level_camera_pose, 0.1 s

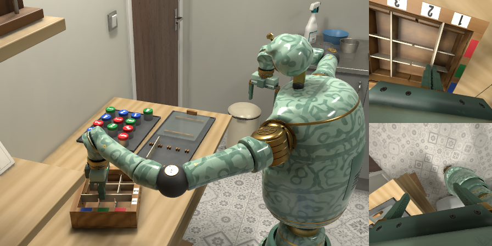R 355 829 1722, 0 100 0, 81 0 -59, 110. L -266 892 1124, 0 100 0, 2 0 -100, 2. Base. Camera 1820, 0 48 88, 100 -1 0
R589707680500600500581500441110 L434723531500600500502500400002 B500500500

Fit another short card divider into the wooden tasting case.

L434725531500600500501500400000
